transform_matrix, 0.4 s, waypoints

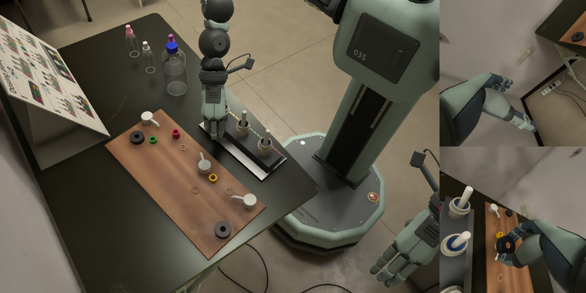R 478 -173 131, 0 -1 -100, 71 70 0, 34, tips 12 16 104, 20 62 105, 5 62 105, -8 35 48. L 486 281 216, 0 0 -100, -100 0 0, 81, tips 13 10 103, 18 -89 104, 3 -89 105, -11 -90 102. Base. Camera 845 208 827, -39 -40 -83, -73 69 1
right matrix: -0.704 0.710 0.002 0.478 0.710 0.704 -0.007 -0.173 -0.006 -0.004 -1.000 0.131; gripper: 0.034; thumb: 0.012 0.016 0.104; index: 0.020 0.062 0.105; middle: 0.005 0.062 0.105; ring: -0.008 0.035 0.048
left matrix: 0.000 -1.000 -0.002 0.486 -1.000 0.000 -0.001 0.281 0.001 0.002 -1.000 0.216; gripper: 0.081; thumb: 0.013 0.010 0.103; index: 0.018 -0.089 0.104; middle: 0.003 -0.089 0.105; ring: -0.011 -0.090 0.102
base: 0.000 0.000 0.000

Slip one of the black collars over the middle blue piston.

right matrix: -0.705 0.709 -0.003 0.425 0.709 0.705 -0.006 -0.160 -0.002 -0.007 -1.000 0.169; gripper: 0.019; thumb: 0.013 0.024 0.103; index: 0.019 0.058 0.104; middle: 0.005 0.058 0.104; ring: -0.008 0.036 0.047
left matrix: 0.000 -1.000 0.000 0.486 -1.000 0.000 0.000 0.281 0.000 0.000 -1.000 0.216
